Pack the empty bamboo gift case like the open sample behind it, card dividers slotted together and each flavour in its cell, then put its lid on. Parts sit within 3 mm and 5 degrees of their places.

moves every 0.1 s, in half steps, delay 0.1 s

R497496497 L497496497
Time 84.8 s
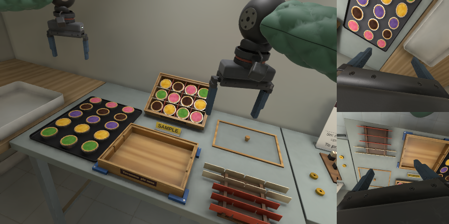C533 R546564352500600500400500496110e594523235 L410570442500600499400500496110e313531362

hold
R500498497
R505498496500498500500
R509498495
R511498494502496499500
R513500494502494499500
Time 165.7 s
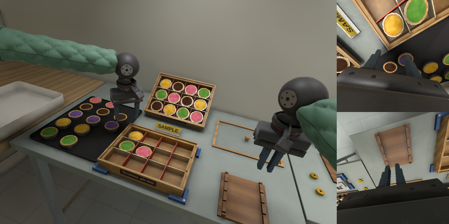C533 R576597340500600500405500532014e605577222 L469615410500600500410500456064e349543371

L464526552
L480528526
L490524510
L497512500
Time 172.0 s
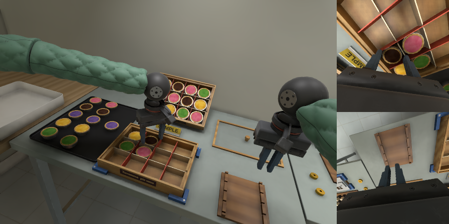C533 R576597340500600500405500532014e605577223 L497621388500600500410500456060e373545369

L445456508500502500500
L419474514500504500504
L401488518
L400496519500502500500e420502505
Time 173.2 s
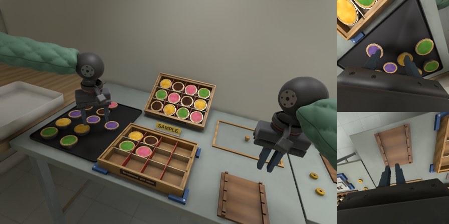C533 R576597340500600500405500532014e605577222 L442615398500600500407500463064e322540367

L432518511500502500500e455516492
L452526508e472518497
L474528503500502500500
L490522500
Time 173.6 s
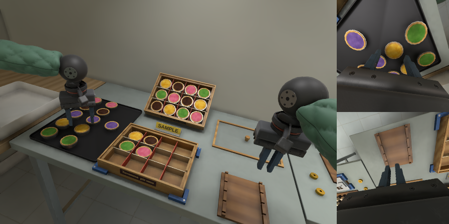C533 R576597340500600500405500532014e605577222 L429620401500600500407500464064e310542365

L496512498
hold
hold
hold
hold
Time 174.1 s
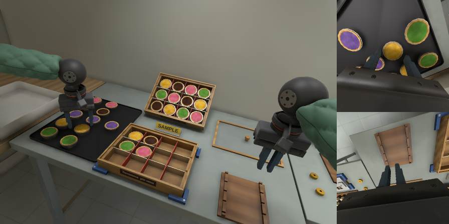C533 R576597340500600500405500532014e605577222 L428622401500600500407500464064e309544365

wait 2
L500502500
L500508500
L500512500
L499508498
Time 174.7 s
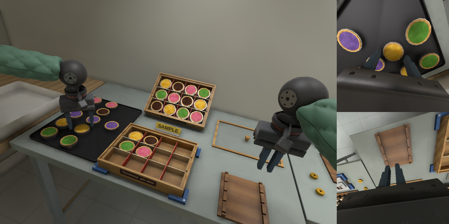C533 R576597340500600500405500532014e605577222 L428624401500600500407500464064e309545365

L499502498
hold
L499498498500500500497
L499498498500500500496
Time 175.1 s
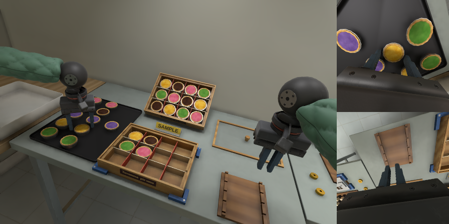C533 R576597340500600500405500532014e605577222 L429625401500600500407500464064e309546365

hold
L497496497500500500497
hold
L499496498500500500497
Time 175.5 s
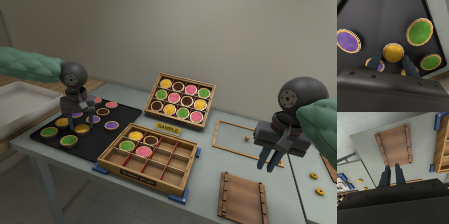C533 R576597340500600500405500532014e605577222 L429625401500600500407500464057e309546365

hold
hold
hold
hold
L497474497502500499496
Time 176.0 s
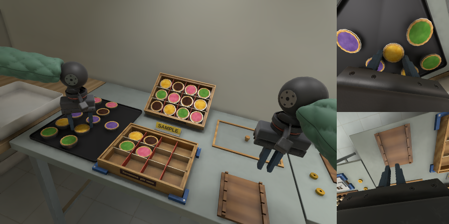C533 R576597340500600500405500532014e605577222 L429625401500600500407500464056e309546365

L500450497502500499509
L513428487500498500500e520466497
L532426472e536462500
L556446458500498500500e553470506
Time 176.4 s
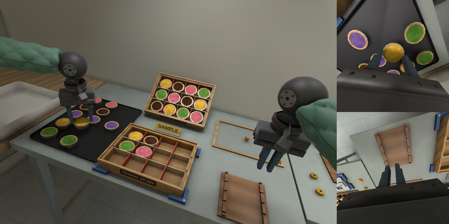C533 R576597340500600500405500532014e605577222 L431614400500600500407500463056e310541364

L574474446500496500500e570484513
L581492438e577490516
L581496438500498500500e579494516
L582498437500496500500e584496515
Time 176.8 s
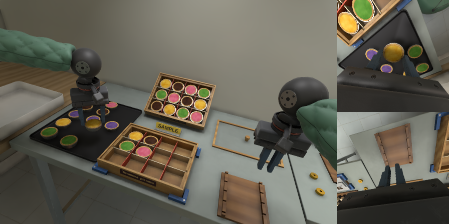C533 R576597340500600500405500532014e605577222 L447609388500600500408500461056e321535365

L581498438e583496511
L582498437500498497500e586496508
L581496438500498497500
L582496437500498500500
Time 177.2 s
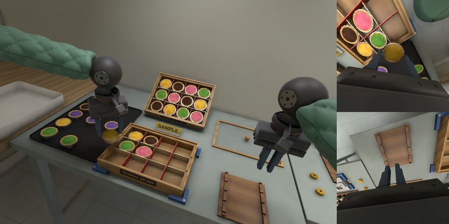C533 R576597340500600500405500532014e605577222 L465609375500600500409500459056e338532367

L581500438500496500500
L575510443
L562522450e580512500
L538538467499498498500
